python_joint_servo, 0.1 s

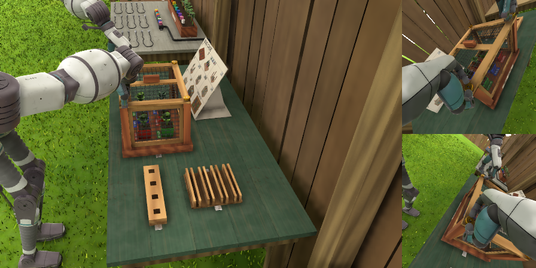R joints 77 60 -82 110 105 -58 -49, 542 -179 249, -2 0 -100, -1 100 0, 9, tips 24 37 132, 26 78 135, 9 55 79. L joints 67 64 -75 127 53 -56 33, 540 174 251, 0 1 -100, -82 57 1, 9, tips 24 -37 132, 26 -77 135, 9 -55 79. Torso joints 564. Base. Camera 576 -1374 939, 18 80 -58, 98 -20 3
right.servo_j([1.347, 1.047, -1.437, 1.922, 1.831, -1.011, -0.863])
right.gripper.move(0.009)
right.move_thumb(0.024, 0.037, 0.132)
right.move_index(0.026, 0.078, 0.135)
right.move_middle(0.009, 0.055, 0.079)
left.servo_j([1.173, 1.121, -1.307, 2.220, 0.920, -0.974, 0.576])
left.gripper.move(0.009)
left.move_thumb(0.024, -0.037, 0.132)
left.move_index(0.026, -0.077, 0.135)
left.move_middle(0.009, -0.055, 0.079)
torso.move(0.564)
base.move(0.000, 0.000, 0.000)

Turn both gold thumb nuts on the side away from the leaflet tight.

right.servo_j([1.337, 1.116, -1.454, 2.025, 1.608, -0.843, -0.444])
right.gripper.move(0.000)
right.move_thumb(0.025, 0.041, 0.131)
right.move_index(0.027, 0.072, 0.133)
right.move_middle(0.009, 0.056, 0.079)
left.servo_j([1.215, 1.127, -1.335, 2.143, 1.202, -0.861, 0.133])
left.gripper.move(0.000)
left.move_thumb(0.024, -0.042, 0.131)
left.move_index(0.027, -0.071, 0.133)
